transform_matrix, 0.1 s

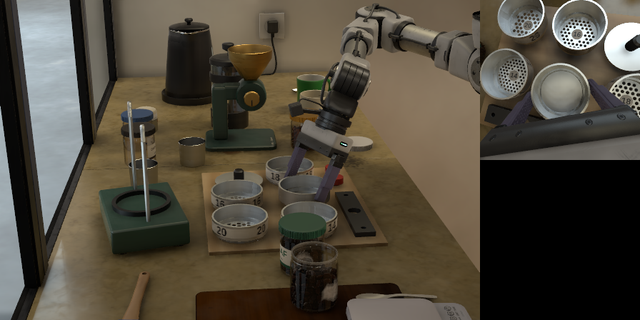R 624 146 48, 37 27 -89, 59 -81 0, 101. Base. Camera 575 1525 620, 12 -93 -35, -99 -12 -2
matrix: 0.718 0.588 0.372 0.624 0.525 -0.809 0.265 0.146 0.457 0.005 -0.890 0.048; gripper: 0.101
base: 0.000 0.000 0.000

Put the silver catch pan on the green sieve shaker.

matrix: 0.724 0.584 0.367 0.632 0.520 -0.811 0.267 0.148 0.453 -0.002 -0.891 0.077; gripper: 0.091
